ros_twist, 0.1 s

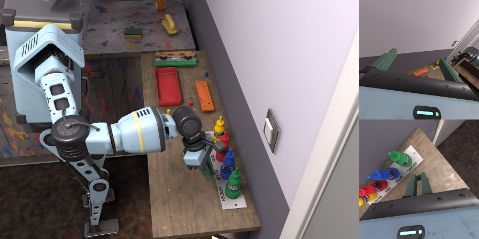R 435 -643 1035, 31 -23 -92, -60 -80 0, 13. L 473 210 1312, 68 -73 -11, -72 -68 13, 110. Base. Camera 178 -1293 1898, 18 72 -68, 97 -24 0

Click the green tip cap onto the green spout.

right_twist: {linear: {x: 0.168, y: 0.042, z: 0.098}, angular: {x: -0.02, y: 0.02, z: 0.19}}
right_gripper: {position: 0.000}
left_twist: {linear: {x: 0.000, y: 0.000, z: 0.000}, angular: {x: 0.00, y: 0.00, z: 0.00}}
left_gripper: {position: 0.110}
cmd_vel: {linear: {x: 0.000, y: 0.000}, angular: {z: 0.00}}
